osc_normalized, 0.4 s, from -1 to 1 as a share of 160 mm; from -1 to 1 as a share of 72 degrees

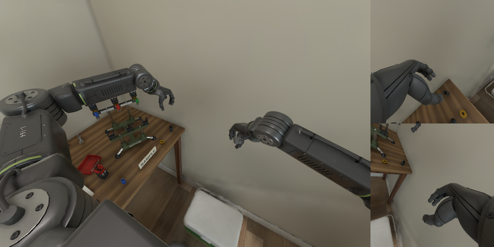R 522 44 1054, 2 2 -100, 81 59 3, 30, tips 13 18 104, 20 61 105, 5 61 105, -8 34 55, -18 32 50. L 552 386 1085, 0 -4 -100, -99 11 0, 43, tips 13 -11 104, 20 -67 105, 5 -67 106, -8 -34 55, -18 -33 50. Base. Head 30 43. Camera 126 43 1476, 63 36 -68, 49 -87 0

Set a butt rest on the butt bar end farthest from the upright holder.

[0.000, 0.000, 0.000, 0.000, 0.000, 0.000, 0.24, 0.000, 0.000, 0.000, 0.000, 0.000, 0.000, 0.000, 0.000, 0.000, 0.000, 0.000, 0.000, 0.000, 0.000, 0.000, 0.239, 0.149, -0.604, 0.011, 0.012, 0.362, -0.08, 0.000, 0.000, 0.000, 0.000, 0.000, 0.000, 0.000, 0.000, 0.000, 0.000, 0.000, 0.000, 0.000, 0.000, 0.000, 0.000, 0.000, 0.000, 0.000, 0.000]
